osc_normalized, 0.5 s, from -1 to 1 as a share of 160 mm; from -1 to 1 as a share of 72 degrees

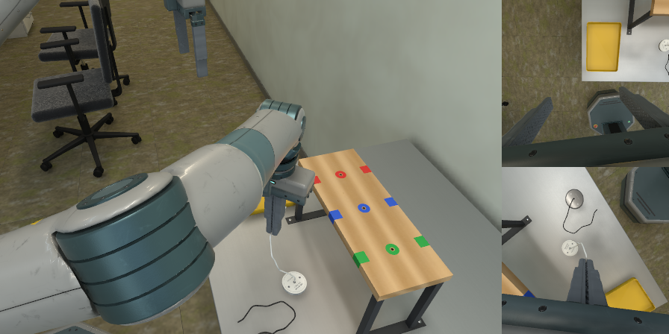R 691 -181 212, 0 0 -100, -60 80 0, 2. L 669 215 416, 0 0 -100, 0 -100 0, 128. Camera 450 -596 807, 31 68 -67, 91 -42 -1

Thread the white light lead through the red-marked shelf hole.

[0.299, -0.111, 0.124, 0.007, 0.000, -0.080, 1.00, 0.000, 0.000, 0.000, 0.000, 0.000, 0.000, -1.00]
